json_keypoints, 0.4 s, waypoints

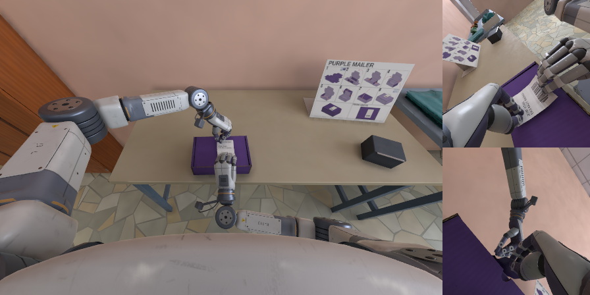R 445 -13 885, 92 -16 -35, 38 20 90, 0, tips 15 41 124, 20 53 125, 4 51 126, -12 47 121, -27 50 110. L 534 3 885, -6 10 -99, -2 99 11, 0, tips 14 -39 124, 22 -48 125, 4 -49 125, -12 -51 121, -28 -53 110. Base. Head 0 54. Camera 123 -1 1401, 58 0 -81, 0 -100 0
{"right": {"points": [334.0, 6.5, 927.3, 441.0, -15.0, 876.2, 448.5, -10.9, 894.3], "thumb": [15.3, 41.5, 123.5], "index": [20.5, 53.5, 124.8], "middle": [4.0, 50.9, 125.6], "ring": [-11.9, 46.7, 120.9], "little": [-27.2, 49.8, 109.6]}, "left": {"points": [541.0, -9.6, 1004.6, 534.1, 12.9, 886.5, 534.4, -7.0, 884.4], "thumb": [13.8, -39.5, 123.8], "index": [21.6, -48.4, 125.0], "middle": [4.1, -49.2, 125.1], "ring": [-12.2, -50.8, 121.3], "little": [-27.7, -53.3, 109.6]}, "base": [0.0, 0.0, 0.000], "head": [0.000, 0.948]}

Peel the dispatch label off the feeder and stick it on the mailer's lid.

{"right": {"points": [332.7, 7.1, 927.3, 439.7, -14.1, 876.3, 447.2, -10.0, 894.4], "thumb": [16.5, 48.5, 121.2], "index": [20.7, 48.2, 122.6], "middle": [4.3, 47.4, 123.3], "ring": [-11.9, 46.6, 120.9], "little": [-27.3, 49.7, 109.6]}, "left": {"points": [539.9, -9.2, 1004.5, 533.7, 13.3, 886.4, 534.0, -6.6, 884.3], "thumb": [14.6, -43.3, 123.2], "index": [22.2, -50.3, 124.9], "middle": [4.4, -49.7, 125.0], "ring": [-12.2, -51.4, 121.2], "little": [-27.7, -53.4, 109.5]}, "head": [-0.003, 0.947]}
